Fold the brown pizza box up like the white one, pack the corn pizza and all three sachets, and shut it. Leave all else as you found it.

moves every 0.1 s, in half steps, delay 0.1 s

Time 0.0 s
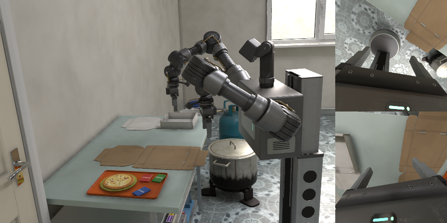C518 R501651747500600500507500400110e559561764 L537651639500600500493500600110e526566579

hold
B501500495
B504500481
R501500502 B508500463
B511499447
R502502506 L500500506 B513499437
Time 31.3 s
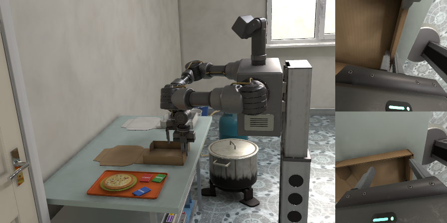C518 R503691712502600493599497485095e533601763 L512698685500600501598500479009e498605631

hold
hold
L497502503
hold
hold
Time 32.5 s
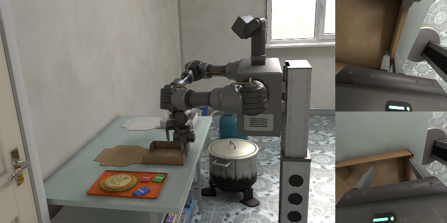C518 R503691712503600493599496485095e533601763 L512698685500600501598500479009e498605631

hold
hold
L498502501499500498514
R501516504 L498498501
R501496504 L497492500500500500517
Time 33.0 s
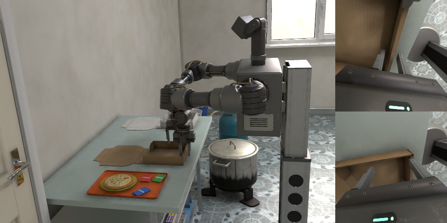C518 R503691712503600493599496485095e533601763 L512698685500600500598500479034e498605631

R501480504 L497468500e495466497
R500474500499500508514 L499438498500500500540e495436497
R487476485500502506500 L484430482500502500540e483434480
R469486464500504503500 L458450454500502500540e468454451
R447492442498506501500 L427474431502504499531e453472421
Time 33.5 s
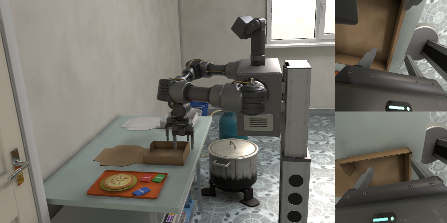C518 R502687711498600493599501484109e534598765 L509686683500600500598500478086e496595629

R437500430497506500500 L408490415e450482406
R433502426496506501500 L403498409502504499500e456486403
R436502429497508503500 L404502411502506499500
R436500429497508503500 L403502409503506500500
R437502430498508501500 L404506411504506499500
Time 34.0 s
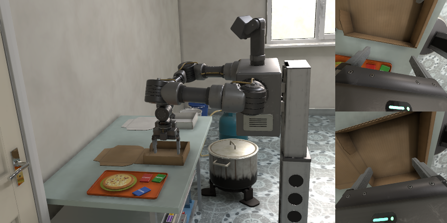C518 R486686694497600491598501478110e522599749 L486684661501600502597500474110e485590607

R434502427497508500500 L402508408
R434504427497508500500 L402508408502504499500
R436504426497508503500 L403508409503506500500
R437504430497508503500 L404508411503506500500e494496439
R438502432497508503500 L407508414503504500500e497496450
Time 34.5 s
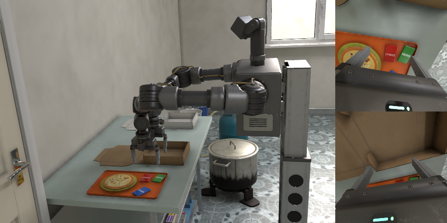C518 R469687675496599489596500472110e514600727 L461686638502600505595500469110e481590585

R442502436498506501500 L412508417503504500500
R450502445498506501500 L427508431
R462502459 L446508449500502500500
R478500477498504501500 L468504472500502500500
R491500492
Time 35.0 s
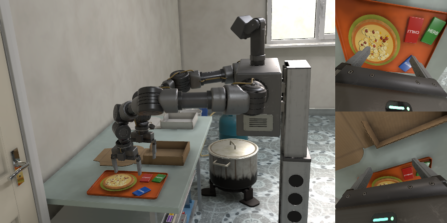C518 R457687661496599487594500467110e510602702 L443688621503600507594499467110e480591576

hold
hold
hold
B502500501
B511500509
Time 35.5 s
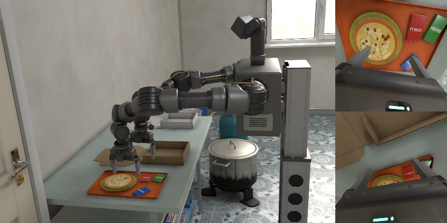C518 R456687661495599487594500466110e511602700 L442688620503600507594500466110e480591576

L500500500 B525501522
R496502498500498500500 L495504497 B538501534
B543501536
L495506497 B538501530
B524500520
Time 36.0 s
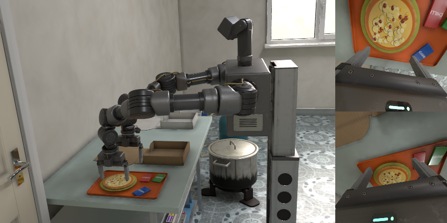C518 R439688649497599486597500476110e492602694 L428689607502600507597499476110e472591568

R510494502 L508492503
hold
hold
L516492500500500503500
hold
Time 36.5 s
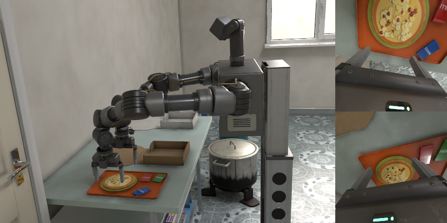C518 R436687647496599486598501478110e484601694 L426687605501600507597500477110e469590564

hold
hold
R497502503
hold
hold
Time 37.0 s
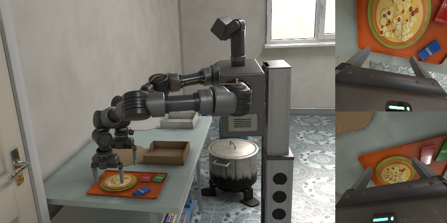C518 R435688647497599486598500478110e484602692 L425689605502600507597500478110e469591565

R502530499503500500500 L503528500
R499562498504500499500 L500560503
R502572499506500498500 L503570503
R500554500 L501552502
R503534497 L504532502
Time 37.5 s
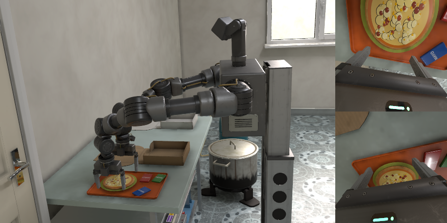C518 R435698646498599489598500478110e486608686 L426698605502600507597500478110e468597567

R502518496 L502516506
R498508491 L502508511
R495506485 L503506516
R496502483 L503502516
R497498487 L504500510
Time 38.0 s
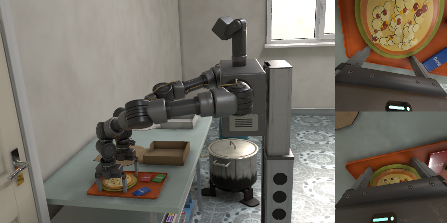C518 R435702644498599489598500478110e488612680 L427702607502600507597500478110e468601569

Re503500485 L502498509
R500498494500500500500
hold
hold
hold
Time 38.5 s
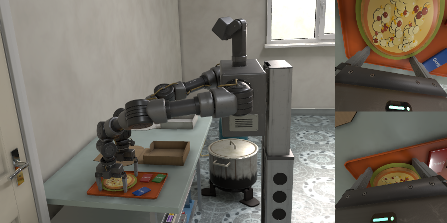C518 R435702644498600491597500478110e490613675 L427702608501600506598500478110e468602570

R502490493 L502490509
R503478497 L505476512
R510458505 L511456522
R519442516 L523440533503500500500
R534434536e471448623 L540436555
R549440553e478448633 L554442575503500500500
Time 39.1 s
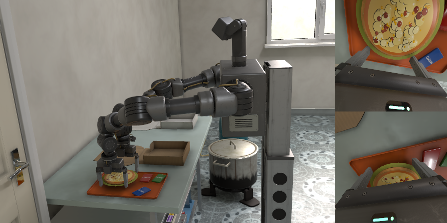C518 R437695646497600491598501478110e486607686 L429695610501600506598500478110e468597569

R560452567e489452637 L565458587e501470528
R564466571e501466626 L569470591e500480534
R567480574e510482621 L571482594e500492543
R567486574e516478613 L572488596e499496548
R567492574e521478604 L574494595
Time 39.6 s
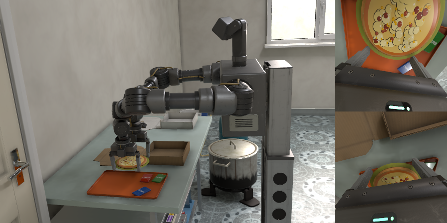C518 R451686664497600491598501478110e484597718 L443686628501600505598500479110e468590575

R568494576 L572494596
R568496576 L574498595
R567498577 L571498594
R565498576 L571500594
R567500577 L574502595
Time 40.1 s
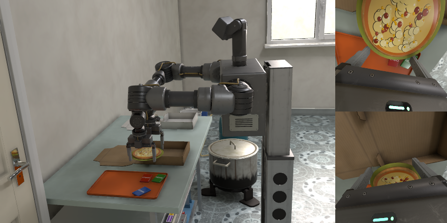C518 R468685685497600491598501478110e491595743 L460685649501600505598500479110e469591590

R567502577497498500500e552498587 L574504595
R565504576e555498585 L571506592
R560504570e554502578 L566506586
R553506558e552504566 L558508574
R538504541e541506547 L544504557
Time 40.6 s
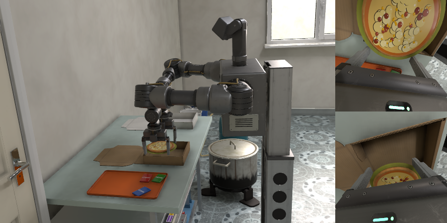C518 R485687705497600491598501478110e504595765 L477687670501600505598500479110e474595610

R524502524e526504530 L531502539503502500500
R511500509 L518498524
hold
R499496493
hold
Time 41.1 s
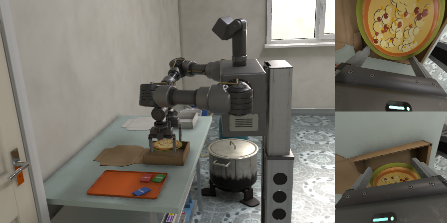C518 R491688713498600491598500478110e511596772 L483688677501600505598500480110e478596618

L502498509
R499510493 L502512509
R499534493 L502534509
R499556493 L504556507
R498564491 L502566509e508538509
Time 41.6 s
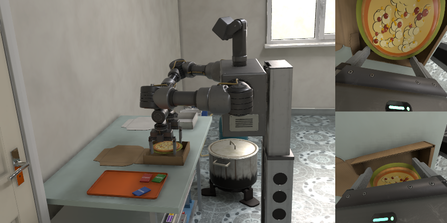C518 R491692713498600491598500478110e511598772 L483692678501600505598500479110e478598618

R498556491 L502558509e508534509
R498534491 L504534507
R499512493 L504514507
L504502507
hold
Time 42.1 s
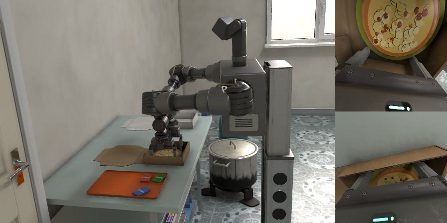C518 R491702713498600491598500478110e511606771 L483702678501600505598500479110e479606619

R498498491
hold
R499498493 L502498506
R501498502 L500498497
R502494511 L498494489
R503480513 L498482486
R501460507 L499464493
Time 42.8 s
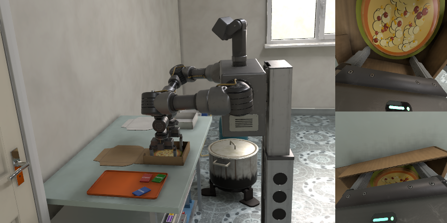C518 R491702714498599490598500478110e512606772 L483702677501600506598500479110e478606618

R500430500 L500436500
R499408490e496436501 L499416493
R493424446 L486424456
R483454395502496499500 L472448413502502499500
R479482362502470499500e406486383 L462474382505514496500e461474375
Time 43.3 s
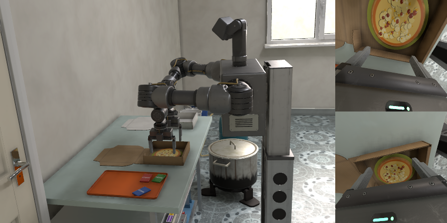C518 R491686712497599490598501478110e511595772 L482687674501600507598501478110e475595612

R477492354502440499473e412490370 L458492375508526493460e467480364
R479498357500422500500e423492363 L461500375509534495460
R483502361500416500500 L465502380510538494460
R483506364501414502500 L466504378510540494464
R480510361501414502500 L462508377510540494500
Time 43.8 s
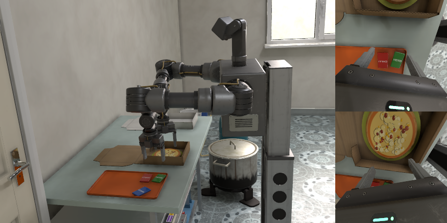C518 R486684676503600491596500528084e489593739 L472684643507599512591499458080e468591578

R480516361501414502500 L462516377510538494500
R481522365500416500500 L462522380510538494500e520502398
R483532377498430501500 L468532390508532493500
R485540391498448501500e507514370 L470538404505524496500
R487542418498472501500e510520401 L478540429503512497500
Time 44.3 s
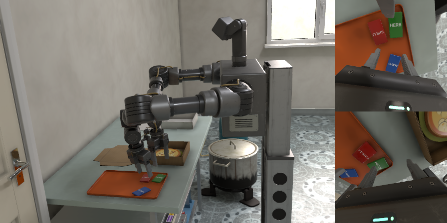C518 R481688642508600496554499584083e483595700 L463688613517597518572500431058e472592550

R490536448498490501500e509526440 L485536452
R495524476e505518472 L493522477
Re502506493 L496508495
L500500503
hold
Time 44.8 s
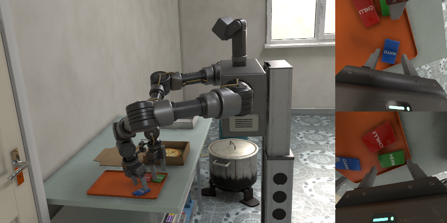C518 R479696629508600496543500591083e486599685 L460695601519596518568500427058e474596544

hold
R498520501 L500518500500502500500
R497536503 L500534500
R497536503 L501534502
R498520501501500502486 L498518501500500503481
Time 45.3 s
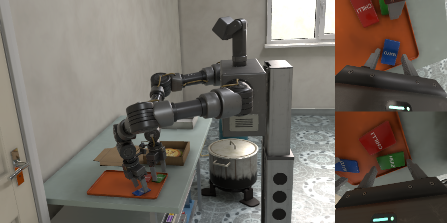C518 R479699630508600496543500590083e486602685 L460699602519596518568500426058e473598545

R500508500 L500508500
R502502499500500500500 L502502499500500500500
hold
R501496502 L500496503
R501480504 L501478504
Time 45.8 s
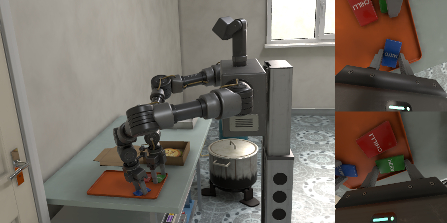C518 R479702630508600496543500590072e486604684 L460701602519597518568500426043e473600545

R501460510 L505456512
R505438533500508500500 L517434541500496500500
R511428562500518500500 L532426573500492500500
R513436600500542500500 L543438605500480500500e485470550
R518456627500566500500 L549460624500470500500e482486568
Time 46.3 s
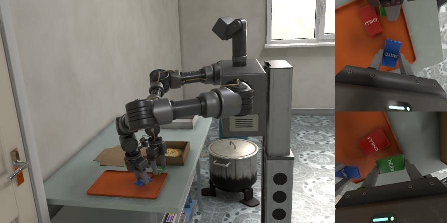C518 R480691636507600496548500588071e484596693 L463690609518597518570501428042e473593547

R521476643500578500500 L554480630500466500500
R522490650500580500500 L556492629499464498500
R519494645499580498500 L554494633500464500500
R521502638500580497500e544502642 L557502639502464499500
R518504627502582499500e548498625 L560504652502464499500e503518641
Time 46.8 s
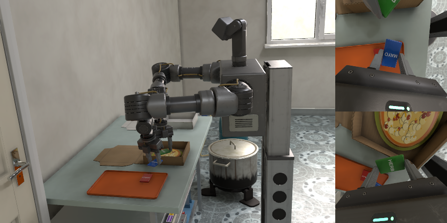C518 R484685670503600492591501542071e487595732 L476684641512597522587500451042e468594569

R516504619502578499500e556498613 L558504656500464500500
R516508610500566500500 L556506647501470502500
R515508600500548500500 L550508626501478502500
R511506580502526499500 L537506592501486502500
R507508554 L525508560
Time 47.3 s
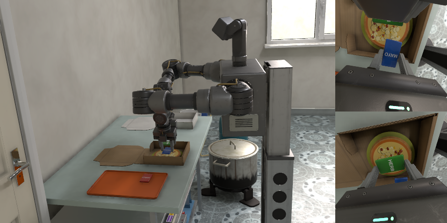C518 R489686700498600491598500482071e502596761 L490686678506597525597500476042e472599604

R502524527 L511524528
R501540507 L502542509
R500548500 L499548498
R499546498 L499544498
R500532500 L499532498
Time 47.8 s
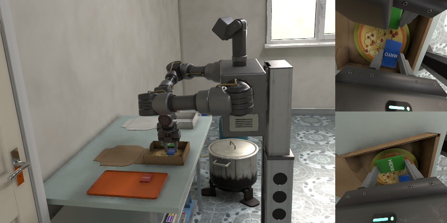C518 R489693708498600492598500479071e506601767 L494693686505597525598501479042e476605613

R500518500 L500520500e503510503
Le500498500
hold
L500500497
hold
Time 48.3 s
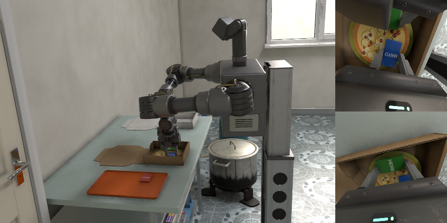C518 R489698708498600492598500479071e506605766 L493698686505597526598501479042e476608613

hold
R500500500500500500514 L500500500500500500518
hold
hold
hold
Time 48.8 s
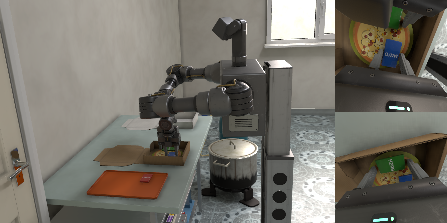C518 R489698708498600492598500479085e506605766 L493698686505597525598501479052e476608613

hold
hold
R502488499 L500488500
R500468500501496502500e497472500 L500468500
R487444500503492500500e492454494 L495444488
R470426502504488499500 L486426472
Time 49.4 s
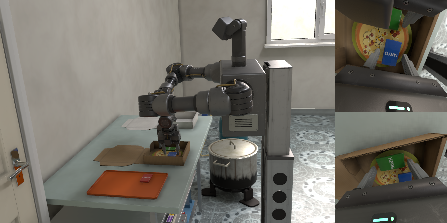C518 R489694708498600492598500480085e506602766 L493694686505597525598501479060e476606613

R438434501504484499460 L469436442499500498500
R399462500506482500460e469462458 L448464410494502500500
R375490497506482500460e458480439 L434492388490502501500
R364502496506482500469e451488426 L427502378489500502500
R371506495506484500500 L431508380489500502500
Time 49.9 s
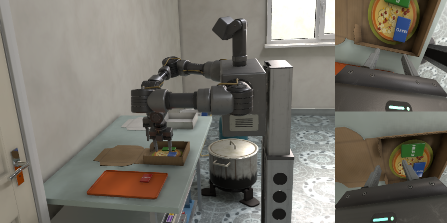C518 R467683708499600496600500495051e500592759 L482683666504598521598500478060e470596597

R380508496506484500500 L433516380487500503500
R400508497506486500500 L437528385487500503500
R422506499504490502500 L442540397489500502500e498508436
R452506499501494502500 L453546419491500502500e499516453
R477502501 L468546445e501522467
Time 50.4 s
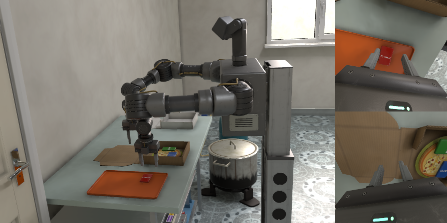C518 R442685707500600500600500506042e489592739 L466690638502599512598500478060e468595576

L484532472
R503500503501500502500 L495518488
L499504498500500500500
L501500502
hold
